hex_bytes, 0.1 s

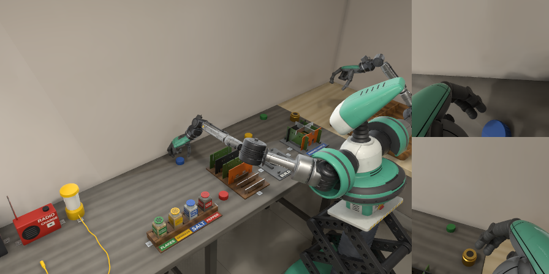R 689 829 1729, -44 88 -17, -57 -13 81, 60, tips 16 9 125, 24 84 125, 6 84 125, -10 41 66, -22 39 59. L -130 1078 1453, 1 100 0, 99 -1 -11, 60, tips 16 -9 125, 24 -84 126, 6 -84 125, -10 -40 66, -22 -39 60. Base. Camera 1130, 0 56 83, 100 0 0

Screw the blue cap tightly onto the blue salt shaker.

8008008008008008005EC8008008008008008008008008008008008008008008007FE7EF84B800800800608800800800800800800800800800800800800800800800800800800
